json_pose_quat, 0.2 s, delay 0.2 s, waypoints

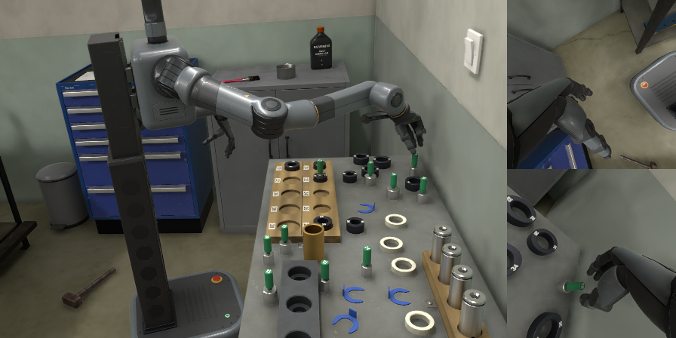R 761 -356 950, 31 -28 -91, 67 74 0, 39, tips 17 19 124, 26 75 125, 6 74 125, -13 40 67. L 239 316 776, -62 9 -78, -78 -5 62, 96, tips 17 13 122, 29 -106 123, 6 -107 125, -18 -107 121. Base. Camera -12 -1564 1543, 19 89 -42, 97 -24 -8
{"right": {"position": [0.761, -0.356, 0.950], "rotation": [0.198, 0.352, 0.912, -0.076], "gripper": 0.039, "thumb": [0.017, 0.019, 0.124], "index": [0.026, 0.075, 0.125], "middle": [0.006, 0.074, 0.125], "ring": [-0.013, 0.040, 0.067]}, "left": {"position": [0.239, 0.316, 0.776], "rotation": [0.199, 0.674, -0.659, -0.268], "gripper": 0.096, "thumb": [0.017, 0.013, 0.122], "index": [0.029, -0.106, 0.123], "middle": [0.006, -0.107, 0.125], "ring": [-0.018, -0.107, 0.121]}, "base": [0.000, 0.000, 0.000]}

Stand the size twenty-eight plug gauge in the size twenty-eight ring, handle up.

{"right": {"position": [0.761, -0.356, 0.932], "gripper": 0.028, "thumb": [0.017, 0.024, 0.124], "index": [0.026, 0.070, 0.125], "middle": [0.006, 0.069, 0.125]}, "left": {"rotation": [0.199, 0.677, -0.656, -0.268]}}
